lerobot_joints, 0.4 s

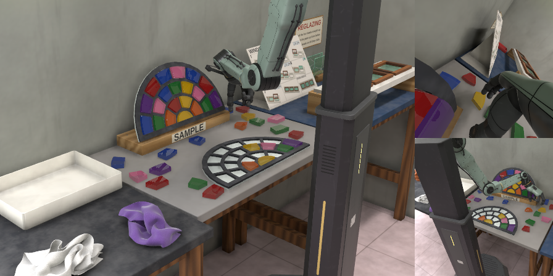R joints 36 19 73 -35 -78 70, 487 -421 79, 0 0 -100, -22 -98 0, 81, tips 19 6 149, 31 106 150, 8 106 150, -13 49 80. Torso joints 791. Base. Camera -641 1707 927, 48 -79 -39, -85 -52 1
{"j1.pos": 35.5, "j2.pos": 18.8, "j3.pos": 73.2, "j4.pos": -34.7, "j5.pos": -77.9, "j6.pos": 70.1, "grip.pos": 70, "thumb_x.pos": 19.4, "thumb_y.pos": 6.2, "thumb_z.pos": 148.7, "index_x.pos": 30.7, "index_y.pos": 106.2, "index_z.pos": 150.3, "middle_x.pos": 7.8, "middle_y.pos": 106.2, "middle_z.pos": 149.9, "ring_x.pos": -13.3, "ring_y.pos": 48.8, "ring_z.pos": 79.7, "t1.pos": 791.3, "forward.pos": 0.0, "left.pos": 0.0, "turn_left.pos": 0.0}

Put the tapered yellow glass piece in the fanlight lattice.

{"j1.pos": 39.7, "j2.pos": 27.5, "j3.pos": 57.4, "j4.pos": -37.0, "j5.pos": -78.9, "j6.pos": 84.0, "grip.pos": 71, "thumb_x.pos": 19.4, "thumb_y.pos": 6.0, "thumb_z.pos": 148.7, "index_x.pos": 30.7, "index_y.pos": 106.3, "index_z.pos": 150.3, "middle_x.pos": 7.8, "middle_y.pos": 105.9, "middle_z.pos": 149.9, "ring_x.pos": -13.3, "ring_y.pos": 48.8, "ring_z.pos": 79.8, "t1.pos": 791.2, "forward.pos": 0.0, "left.pos": 0.0, "turn_left.pos": 0.0}
